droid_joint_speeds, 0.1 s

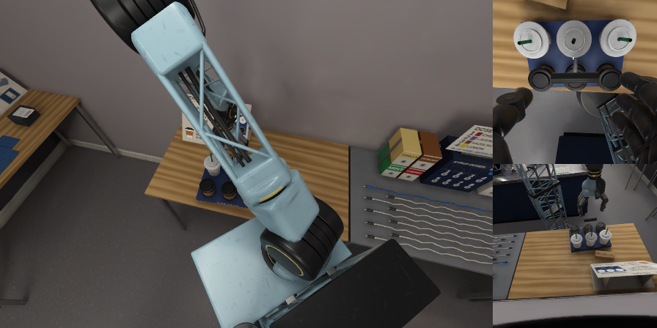R joints -21 42 -32 128 58 25 74, 556 -53 338, 1 0 -100, -68 -73 -1, 110, tips 0 -68 176, 30 65 178, 0 66 178, -30 65 178. Torso joints 839. Base. Camera 1 169 1176, 47 -26 -84, -49 -87 0

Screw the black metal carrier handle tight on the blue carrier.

done
